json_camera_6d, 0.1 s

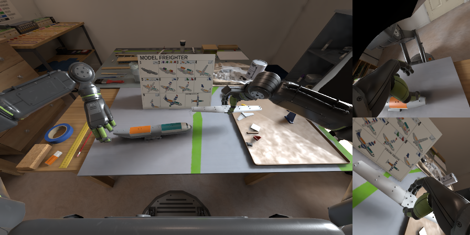R 249 -50 575, 2 64 77, -5 -76 64, 45, tips 15 16 124, 24 76 125, 7 76 125, -10 43 56, -22 41 51. L -285 61 475, -1 66 75, -43 -68 59, 55, tips 15 -11 124, 23 -82 125, 6 -82 125, -10 -41 66, -22 -39 60. Base. Head 0 49. Camera 536, 0 -65 -76
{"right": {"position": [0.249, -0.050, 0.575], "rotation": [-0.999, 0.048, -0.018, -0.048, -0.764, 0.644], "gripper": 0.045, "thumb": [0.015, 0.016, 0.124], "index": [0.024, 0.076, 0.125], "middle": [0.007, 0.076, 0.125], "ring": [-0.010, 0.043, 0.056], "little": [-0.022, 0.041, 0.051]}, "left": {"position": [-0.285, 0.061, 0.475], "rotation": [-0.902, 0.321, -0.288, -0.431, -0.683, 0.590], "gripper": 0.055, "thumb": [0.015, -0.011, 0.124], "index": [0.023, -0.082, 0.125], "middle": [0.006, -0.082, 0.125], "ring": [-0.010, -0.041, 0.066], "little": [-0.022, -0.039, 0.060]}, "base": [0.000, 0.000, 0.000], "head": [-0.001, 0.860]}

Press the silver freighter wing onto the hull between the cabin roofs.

{"right": {"position": [0.187, -0.040, 0.565], "rotation": [-0.944, 0.256, -0.209, -0.331, -0.723, 0.607], "gripper": 0.030, "thumb": [0.016, 0.027, 0.123], "index": [0.024, 0.071, 0.124], "middle": [0.007, 0.071, 0.124], "ring": [-0.010, 0.044, 0.056], "little": [-0.021, 0.041, 0.052]}, "left": {"position": [-0.285, 0.061, 0.475], "rotation": [-0.902, 0.322, -0.287, -0.431, -0.683, 0.590], "gripper": 0.056, "thumb": [0.015, -0.011, 0.124], "index": [0.023, -0.081, 0.125], "middle": [0.006, -0.083, 0.125], "ring": [-0.010, -0.041, 0.066], "little": [-0.021, -0.039, 0.059]}, "base": [0.000, 0.000, 0.001], "head": [-0.001, 0.860]}
